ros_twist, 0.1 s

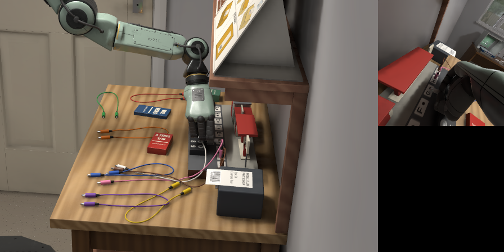R 676 -154 49, 17 -3 -98, -15 -99 0, 0, tips 22 42 129, 25 64 132, 8 54 76, -14 51 68. Camera 402 -1720 866, 12 89 -44, 99 -11 5

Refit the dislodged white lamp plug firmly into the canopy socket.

twist: {linear: {x: -0.002, y: 0.001, z: 0.046}, angular: {x: 0.03, y: 0.26, z: 0.43}}
gripper: {position: 0.000}
thumb: {thumb_x: -0.010, thumb_y: -0.010, thumb_z: 0.000}
index: {index_x: 0.000, index_y: 0.000, index_z: 0.000}
middle: {middle_x: 0.000, middle_y: 0.000, middle_z: 0.000}
ring: {ring_x: 0.000, ring_y: 0.000, ring_z: 0.000}
